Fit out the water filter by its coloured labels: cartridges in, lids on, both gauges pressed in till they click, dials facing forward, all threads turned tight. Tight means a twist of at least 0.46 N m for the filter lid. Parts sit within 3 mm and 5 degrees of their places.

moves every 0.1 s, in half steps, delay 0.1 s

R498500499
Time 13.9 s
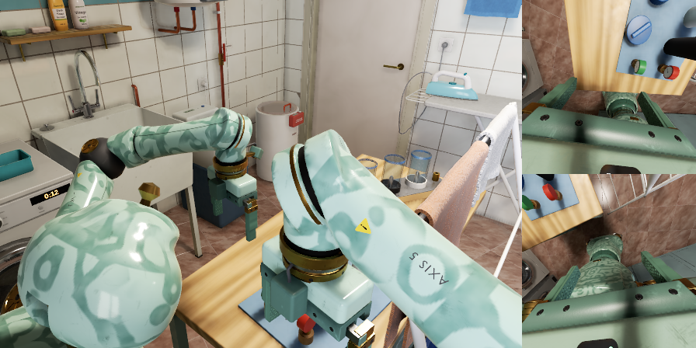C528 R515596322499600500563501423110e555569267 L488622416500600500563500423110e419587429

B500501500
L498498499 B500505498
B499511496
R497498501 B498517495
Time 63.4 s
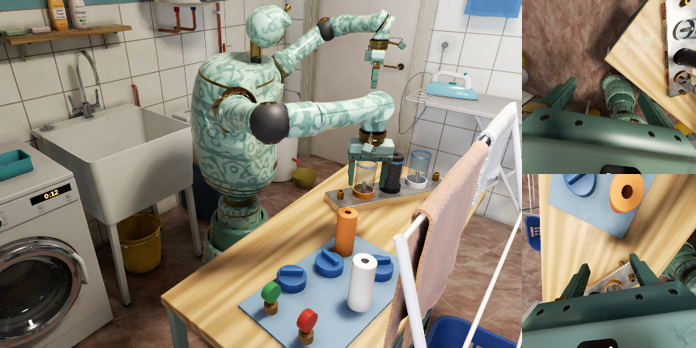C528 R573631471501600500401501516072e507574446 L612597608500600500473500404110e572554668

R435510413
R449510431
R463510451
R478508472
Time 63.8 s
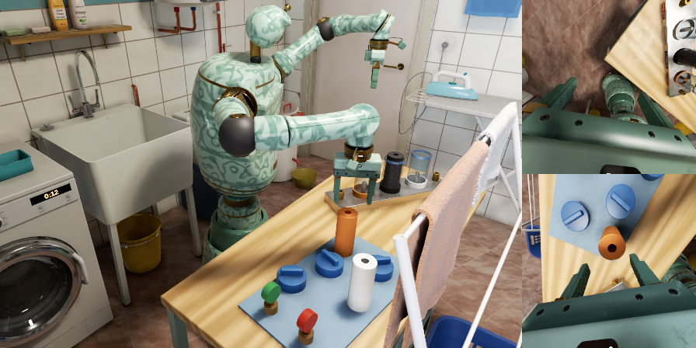C528 R561634455501600501401501516072e491579441 L611596608500600500473500404110e572554668

R489504486
R495502493
hold
hold
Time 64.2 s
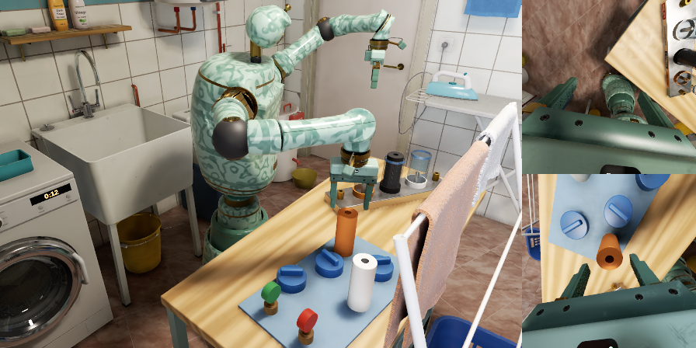C528 R559635452501600500401501516072e487581440 L612597608500600500473500404110e572554668

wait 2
R499512502
R497524501499500502500
R498528499
R498526499
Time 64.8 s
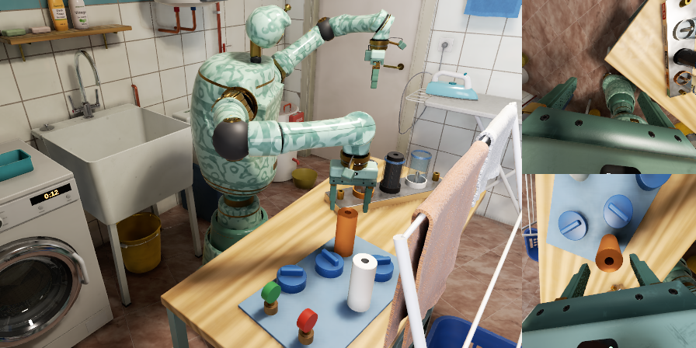C528 R559637452500600500401500516072e487581440 L612597608500600500473500404110e572554668

R499516502
hold
hold
R500498500500500500470
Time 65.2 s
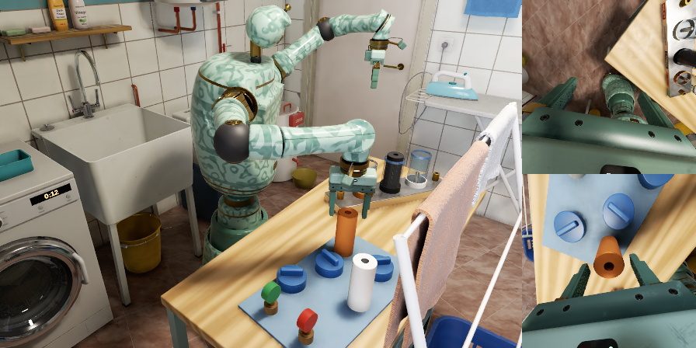C528 R559641452499600500401500516072e488582440 L612597608500600500473500404110e572554668

hold
hold
hold
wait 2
R502472510
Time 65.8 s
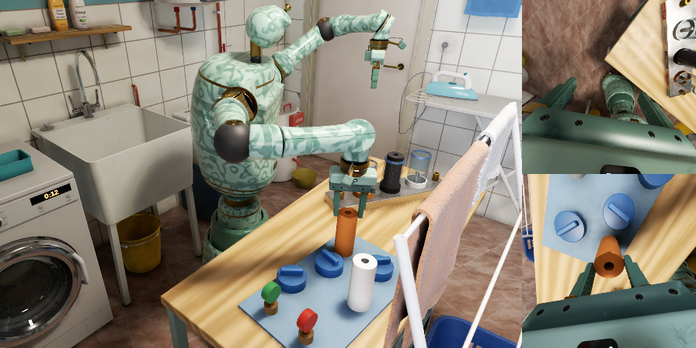C528 R559641452499600500401499516051e488582440 L612597608500600500473500404110e572554668

R509446522
R520438550
R531436575
R537438584
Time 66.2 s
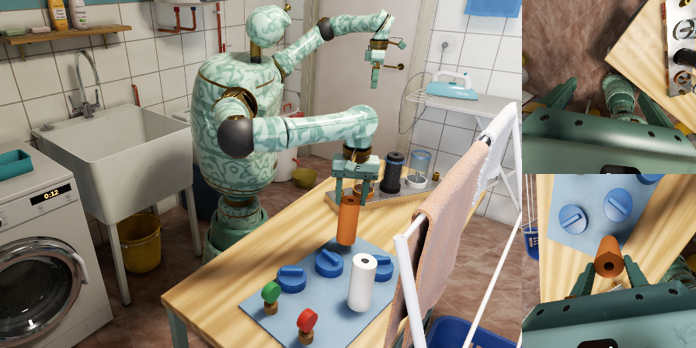C528 R560634455499600500401500516051e491579441 L611597608500600500473500404110e572554668

R538440587
R538442587
R536442586e561456534
R538442587e561452540
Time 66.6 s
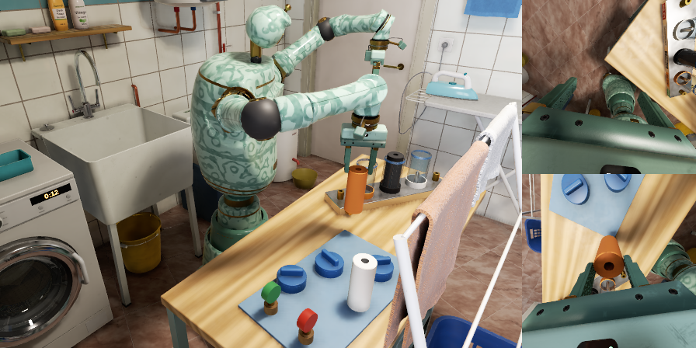C528 R570619476499600500401499516051e505570446 L612597608500600500473500404110e572554668

R538442587
R539446590
R539452590
R540460592
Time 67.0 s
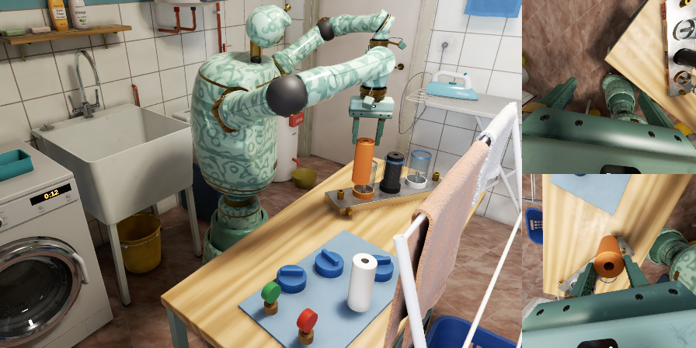C528 R577608493499600500401499516051e519560456 L612597608500600500473500404110e572554668

R540472592
R532490573
R521502548
R512504526
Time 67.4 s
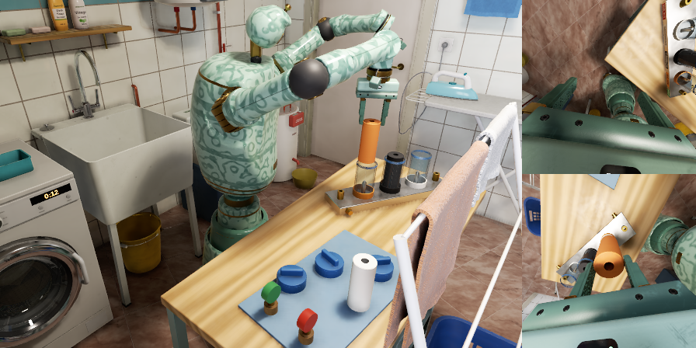C528 R586601515499600500401499516051e531556469 L612597608500600500473500404110e572554668

R505502513501500498500
R502500505
hold
hold
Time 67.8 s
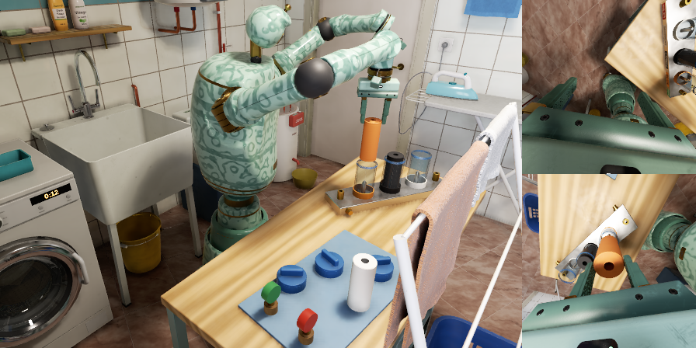C528 R588602519500600500401500516051e534556472 L612597608500600500473500404110e572554668

hold
hold
R497524501
R497554501
R498572499
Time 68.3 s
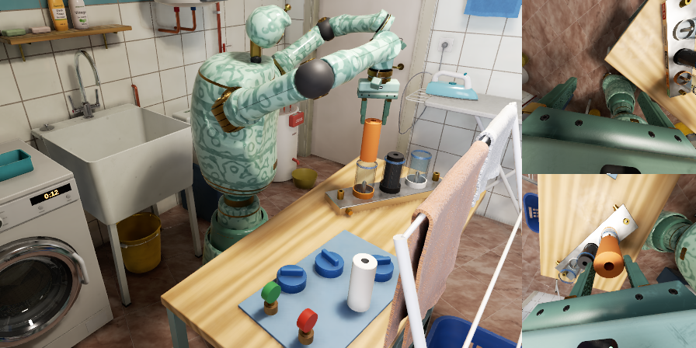C528 R588605519500600500401500516051e534557471 L612597608500600500473500404110e572554668

R498578499
R498580499
R497578501
R497564501
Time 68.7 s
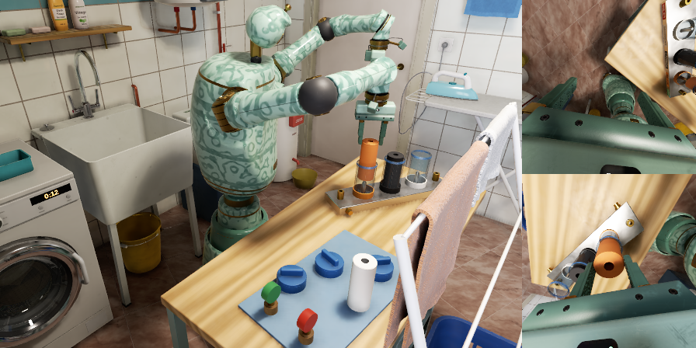C528 R588622519500600500401500516051e537567468 L612597608500600500473500404110e572554668

R497546501
R500530500
R499522502
R497512501
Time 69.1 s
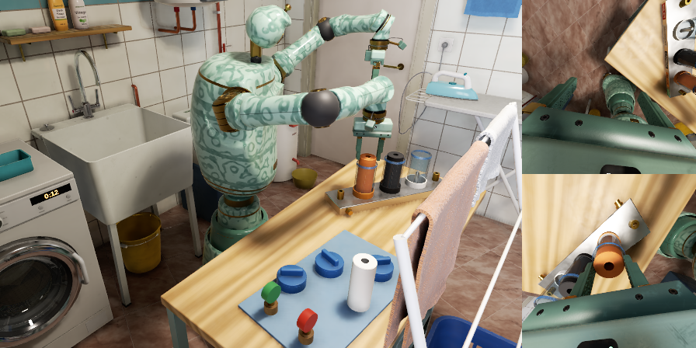C528 R588633519500600500401500516051e538573467 L612597608500600500473500404110e572554668

hold
hold
hold
R500498500500500500515
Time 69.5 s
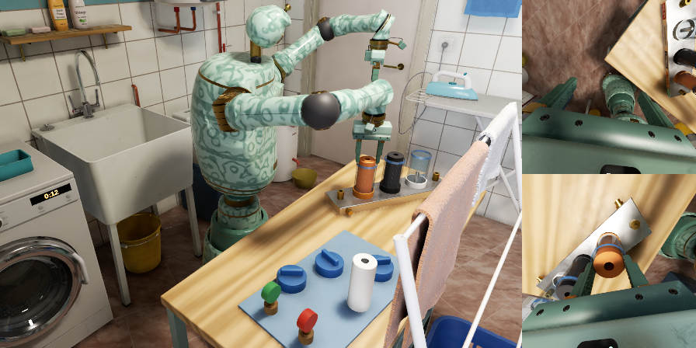C528 R588636519500600500401500516051e538574467 L612597608500600500473500404110e572554668

hold
hold
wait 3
R498474499
R496452494
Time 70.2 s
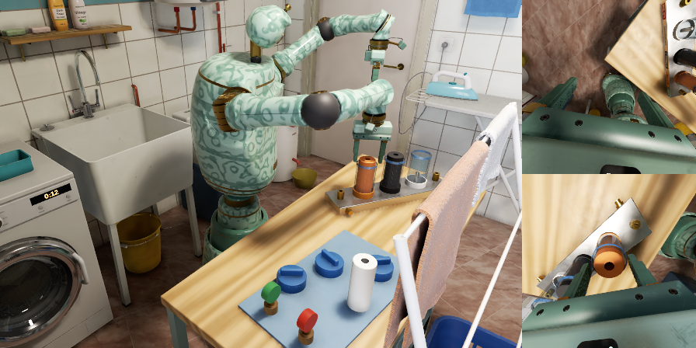C528 R588635519500600500401500516066e538574467 L612597608500600500473500404110e572554668

R487458463500498500500
R480480426500496500500
R474496406500494500500
R472502402500492500500
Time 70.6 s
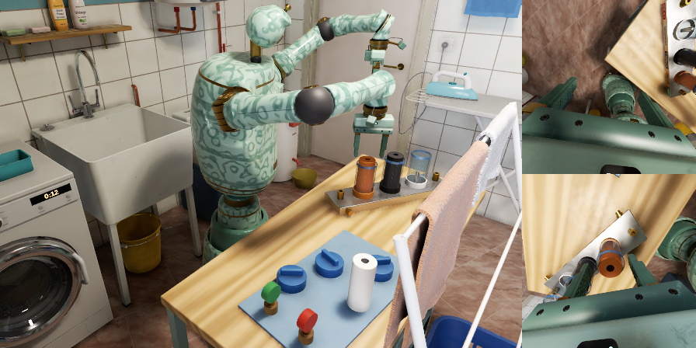C528 R586628511500600500401500515066e532570462 L612597608500600500473500404110e572554668

R472504402500492500500
R473504403499494502503
R473504403499494502500
R473504403498494499500
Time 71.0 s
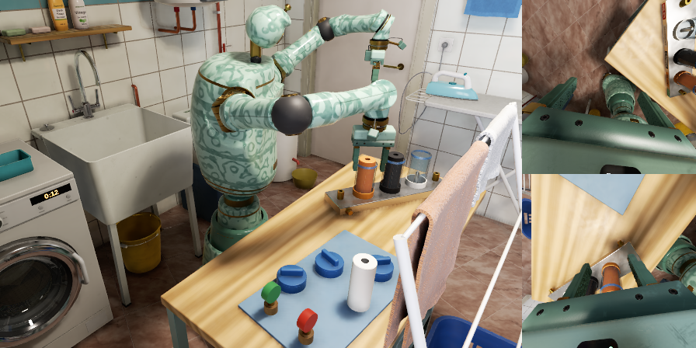C528 R580629489500600501400500509066e518572451 L612597608500600500473500404110e572554668

R472504402498494499500
R472504402499494502500
R473504403499494502500
R475504404498494499500
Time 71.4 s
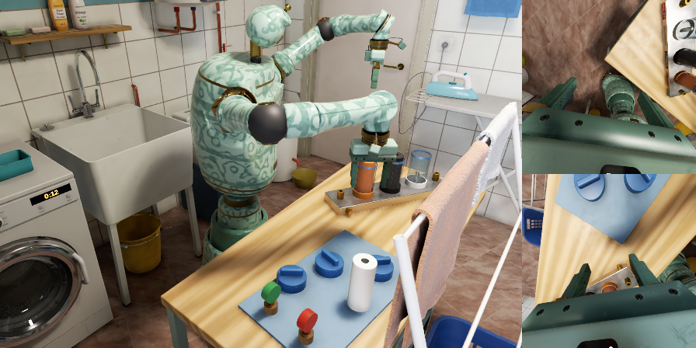C528 R575630470500600500400500505069e505574445 L612597608500600500473500404110e572554668

R473504403498494499500
R473504403499494502500
R473504403499494502500
R474504401498494499503
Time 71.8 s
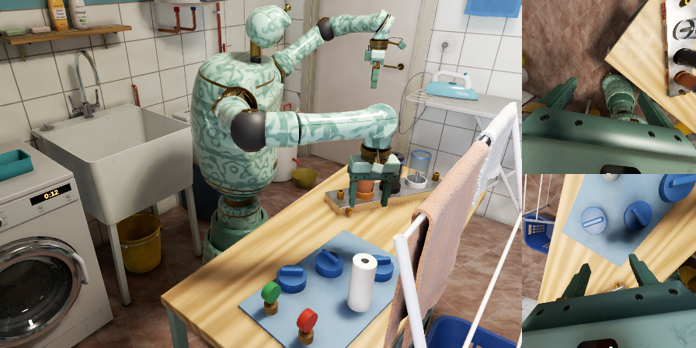C528 R569631446500600501400500499069e496577442 L611597608500600500473500404110e572554668

R474504401498492499500
R473504403498492499500
R473504403498494499500
R475506408499494502500
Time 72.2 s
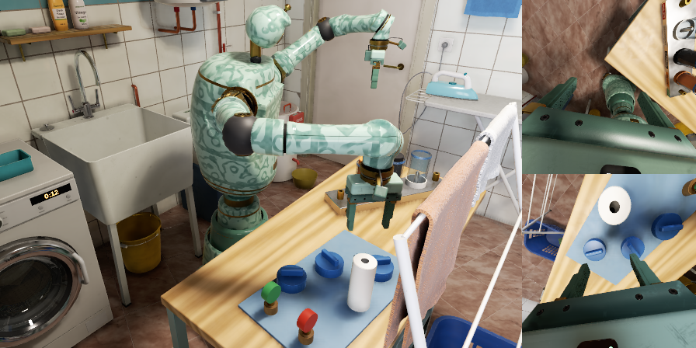C528 R563632424500600501400500494072e492579441 L611597608500600500473500404110e572554668

R482508427
R488508450498498499500
R493504472
R496500485498498499500
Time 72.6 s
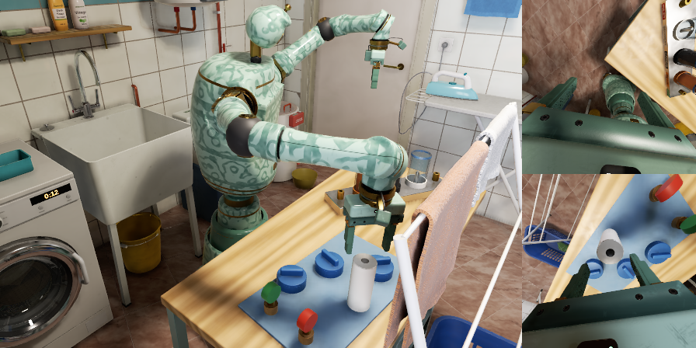C528 R559634407500600501400500491072e495580441 L612597608500600500473500404110e572554668

hold
R500500500
hold
hold
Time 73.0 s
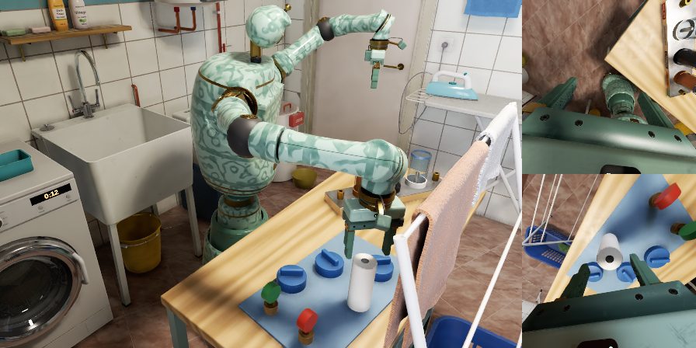C528 R558634405500600500401500490072e495580441 L612597608500600500473500404110e572554668

hold
R500512500
R499526502499500502500
R497530501
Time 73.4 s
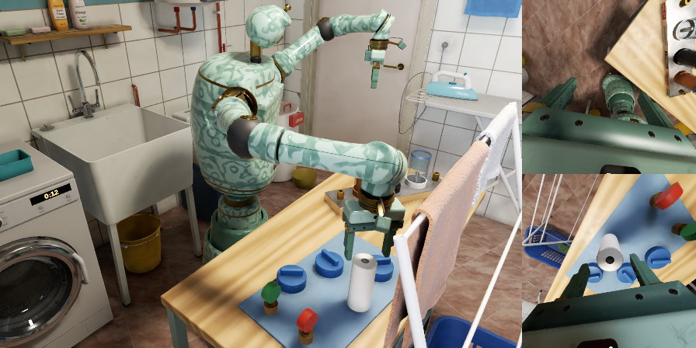C528 R558635406500600500401500490072e495580441 L612597608500600500473500404110e572554668

R497526501
R497516501
hold
hold
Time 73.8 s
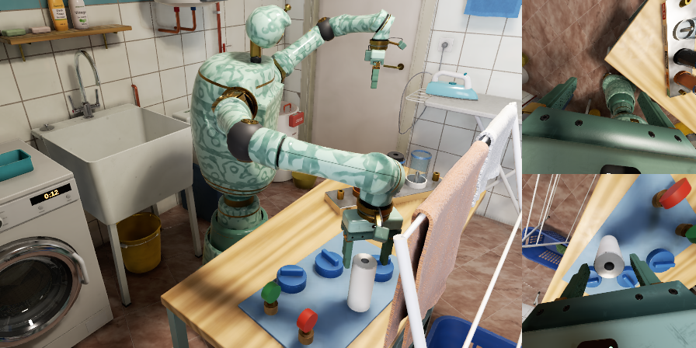C528 R558641406499600500401499490072e495582441 L612597608500600500473500404110e572554668

R499498502500500500469
hold
hold
hold
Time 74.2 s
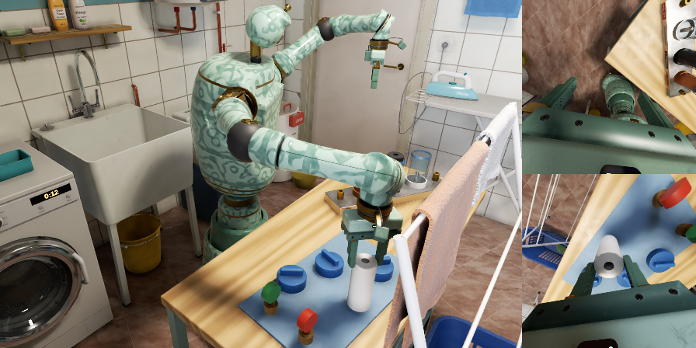C528 R558641406499600500401499490051e495582441 L612597608500600500473500404110e572554668

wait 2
R500482500
R500462500
R500444500
R499436502
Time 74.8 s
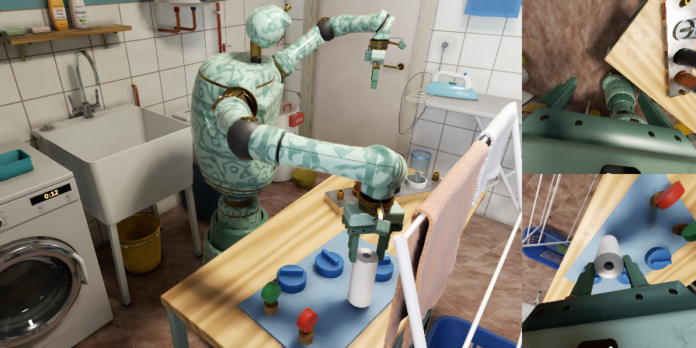C528 R558636406499600500401499490051e495581441 L612597608500600500473500404110e572554668

R500444500
R498462499
R498480499
hold
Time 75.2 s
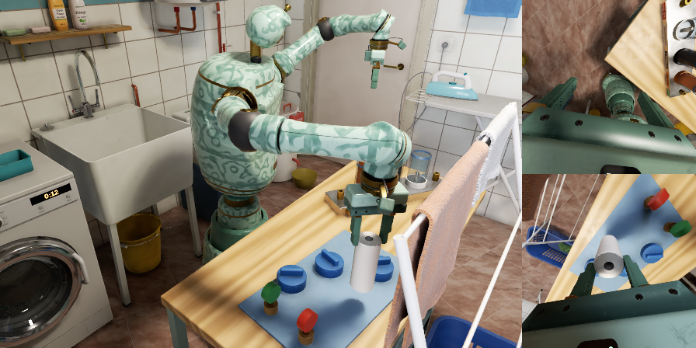C528 R558625406500600500401500490051e496577442 L612597608500600500473500404110e572554668

R499498502
hold
B500501500
B503506498
B508517495
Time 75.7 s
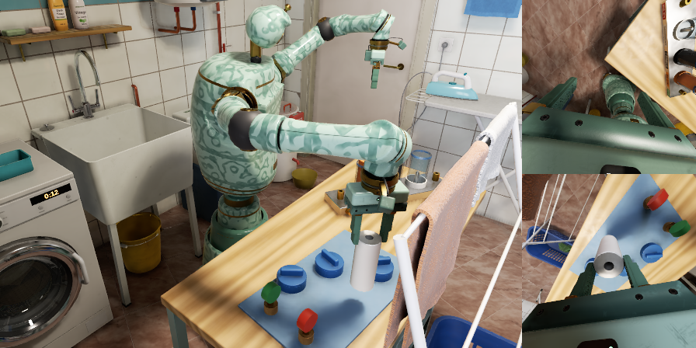C528 R558625406499600500401499490051e496576442 L612596608500600500473500404110e572554668

B513529491
B517539489
B520546487
B522550485
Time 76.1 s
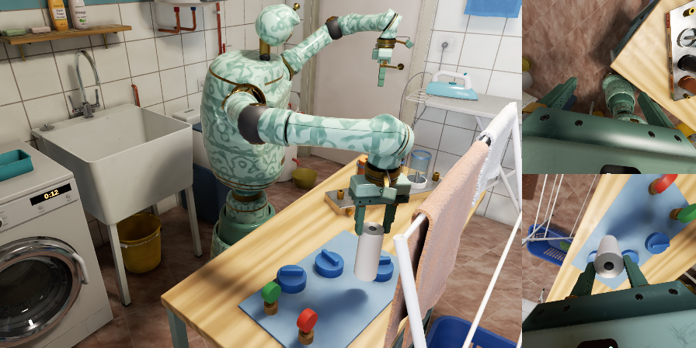C528 R563625415499600500400499493051e501576452 L622597616500600500471500404110e583554676

B523551485
B522548486
B519543488
B515535490
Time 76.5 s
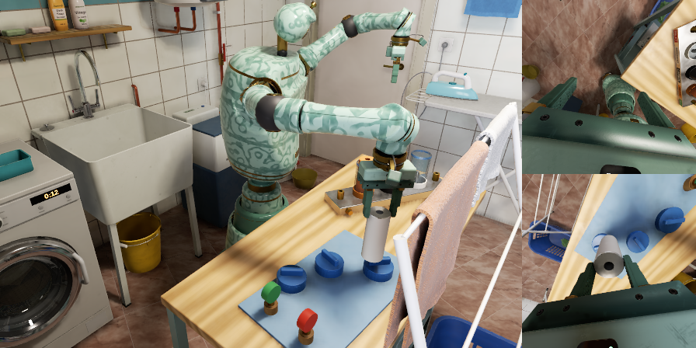C528 R571625430499600500400499497051e510576469 L639597628500600500466500406110e602554689

B511525493
B505512496
hold
hold
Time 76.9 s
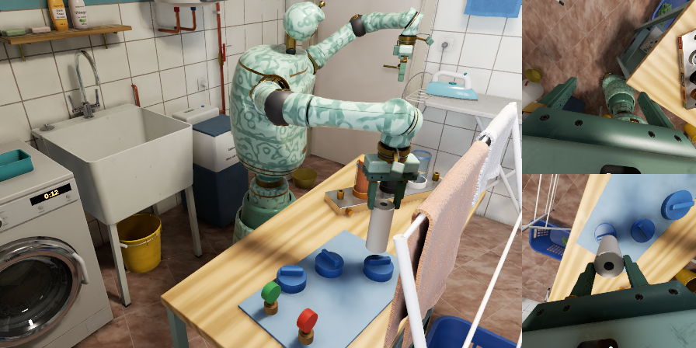C528 R575625437499600500400499499051e515576478 L646597633500600500465500406110e612554696

hold
hold
hold
hold
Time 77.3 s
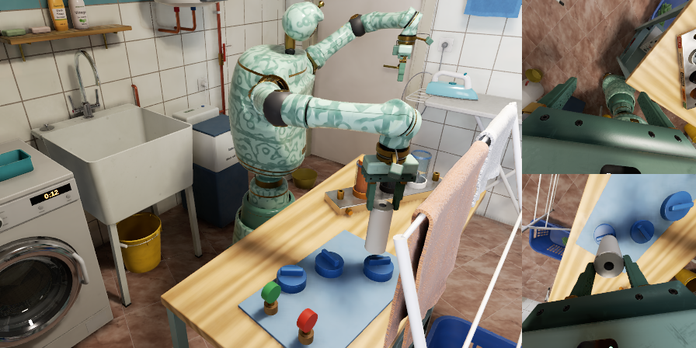C528 R574625436499600500400499499051e515576478 L646597632500600500465500406110e612554696

hold
hold
hold
R515492525
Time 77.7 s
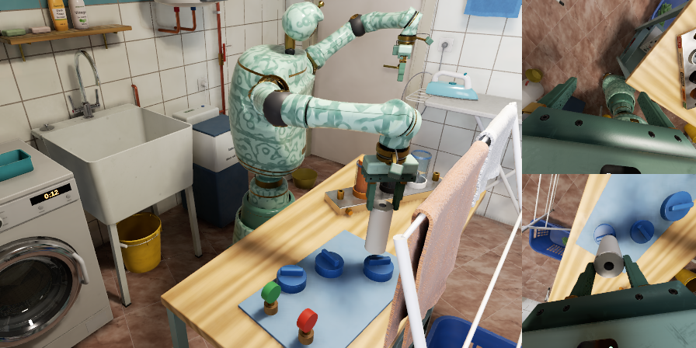C528 R574625436499600500400499499051e515576478 L646597632500600500465500406110e612554696

R529484550
R544476570
R553472583
R557470589
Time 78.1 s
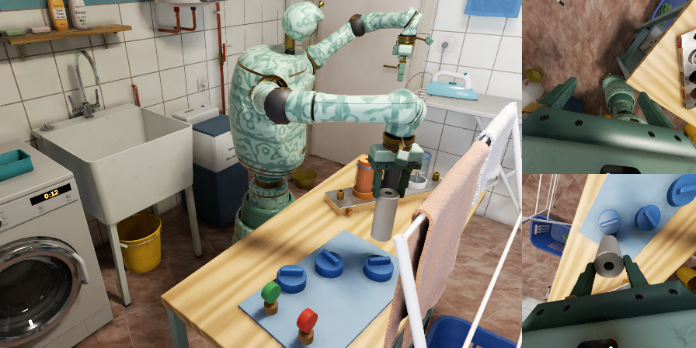C528 R581622448499600499400499499051e516575478 L645597632500600500465500406110e612554696

R556472587
R555472589
R555472589
R556472587
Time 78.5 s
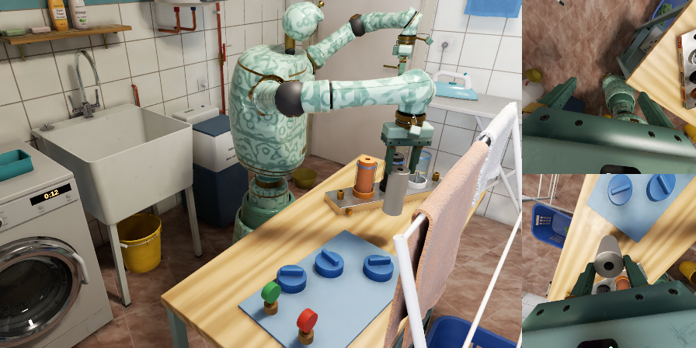C528 R594616467499600500400499499051e523571480 L646597632500600500465500406110e612554696

R558472588
R558472588
R557472589
R555472589
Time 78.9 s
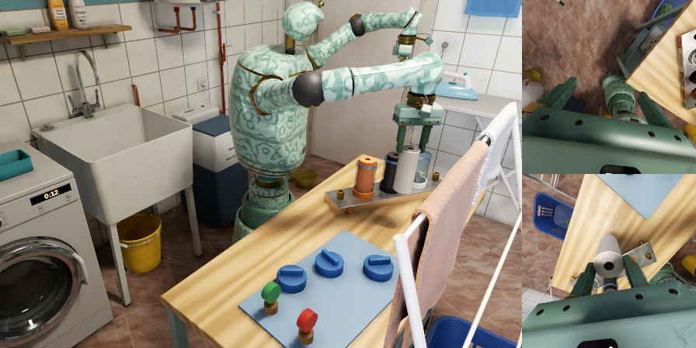C528 R607610486499600500400499499051e534566485 L646597632500600500465500406110e612554696

R554472586
R556474587
R558478588
R559480590
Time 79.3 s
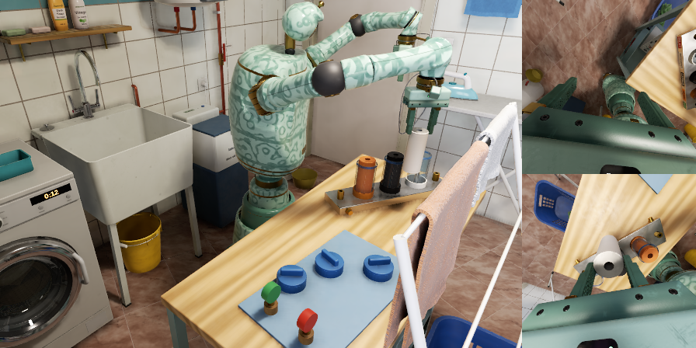C528 R618605503499600500400499499051e547562494 L646597632500600500465500406110e612554696

R557482589
R557486589
R556492587
R543500567
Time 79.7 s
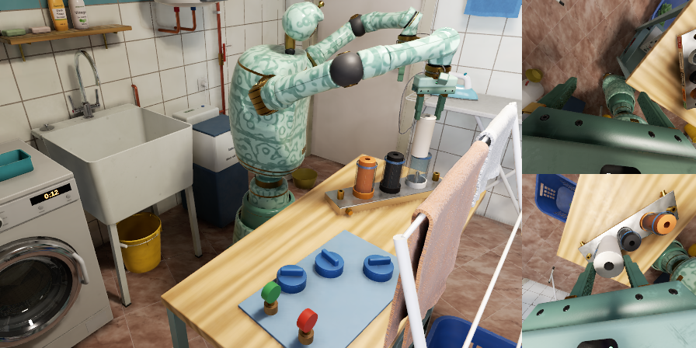C528 R631601523499600500400499499051e561559508 L646597632500600500465500406110e612554696

R529506545
R515506525
R507502512
hold
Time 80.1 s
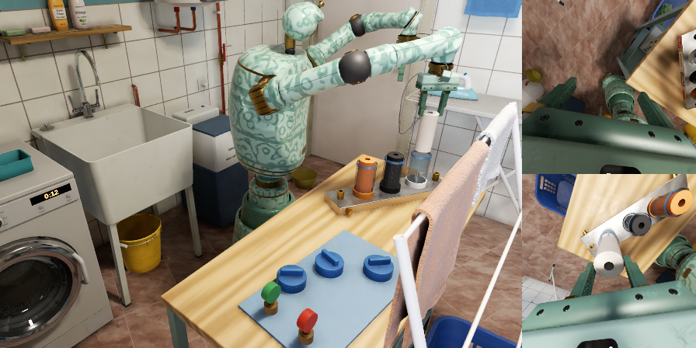C528 R638602534499600500400499499051e569560517 L646597632500600500465500406110e612554696

R499500502
hold
hold
hold
hold
